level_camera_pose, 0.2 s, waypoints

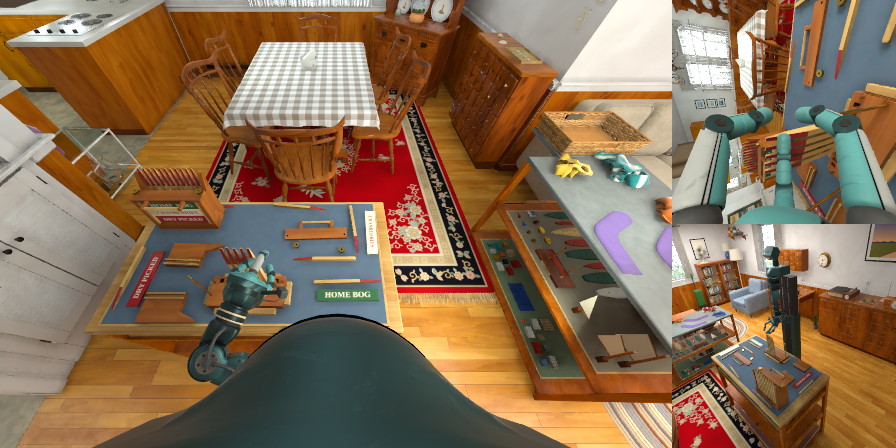R -199 570 291, 7 46 89, -42 82 -39, 32, tips 0 -24 152, 22 12 152, -21 12 152. Base. Camera 1679, 0 81 59, 100 0 0
R450643323507546589458582461032t500500500i500500500m500500500 B500500500

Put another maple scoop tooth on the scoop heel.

R462647331512563576457573447033
